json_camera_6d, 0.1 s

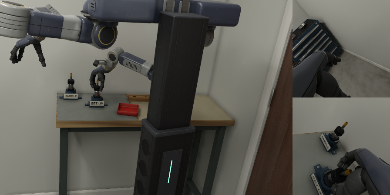R -263 -55 1691, -10 92 37, -72 -32 61, 42, tips 15 18 124, 24 75 125, 6 75 125, -10 40 66, -22 39 60. L -476 -148 1290, -8 87 49, 96 19 -19, 96, tips 15 12 123, 21 -106 124, 4 -106 125, -13 -107 122, -28 -104 102. Base. Camera 704, 11 -92 -37
{"right": {"position": [-0.263, -0.055, 1.691], "rotation": [-0.685, 0.201, -0.701, -0.722, -0.323, 0.612], "gripper": 0.042, "thumb": [0.015, 0.018, 0.124], "index": [0.024, 0.075, 0.125], "middle": [0.006, 0.075, 0.125], "ring": [-0.010, 0.040, 0.066], "little": [-0.022, 0.039, 0.060]}, "left": {"position": [-0.476, -0.148, 1.290], "rotation": [0.260, -0.460, 0.849, 0.962, 0.195, -0.189], "gripper": 0.096, "thumb": [0.015, 0.012, 0.123], "index": [0.021, -0.106, 0.124], "middle": [0.004, -0.106, 0.125], "ring": [-0.013, -0.107, 0.122], "little": [-0.028, -0.104, 0.102]}, "base": [0.000, 0.000, 0.000]}

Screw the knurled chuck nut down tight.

{"right": {"position": [-0.264, -0.056, 1.691], "rotation": [-0.323, 0.312, -0.893, -0.940, -0.212, 0.266], "gripper": 0.042, "thumb": [0.015, 0.018, 0.124], "index": [0.024, 0.075, 0.125], "middle": [0.006, 0.075, 0.125], "ring": [-0.010, 0.040, 0.066], "little": [-0.022, 0.039, 0.060]}, "left": {"position": [-0.476, -0.148, 1.290], "rotation": [0.260, -0.459, 0.850, 0.962, 0.195, -0.189], "gripper": 0.096, "thumb": [0.015, 0.012, 0.123], "index": [0.021, -0.106, 0.124], "middle": [0.004, -0.106, 0.125], "ring": [-0.013, -0.107, 0.122], "little": [-0.028, -0.104, 0.102]}, "base": [0.000, 0.000, 0.000]}
